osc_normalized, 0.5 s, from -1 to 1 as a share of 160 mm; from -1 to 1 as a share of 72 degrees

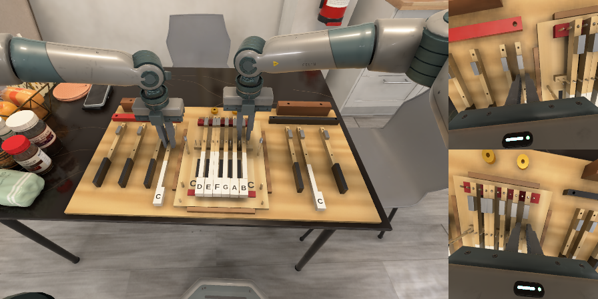R 600 -42 57, -1 0 -100, 1 -100 0, 16. L 578 197 32, 0 0 -100, 1 -100 0, 11. Base. Head 2 51. Camera 132 4 566, 62 2 -78, 4 -100 0

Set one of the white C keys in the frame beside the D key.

[-0.016, -0.181, 0.268, 0.000, 0.000, 0.000, 0.74, 0.029, -0.120, 0.478, 0.000, 0.000, 0.000, 0.99, 0.000, 0.000, 0.000, 0.000, 0.000]
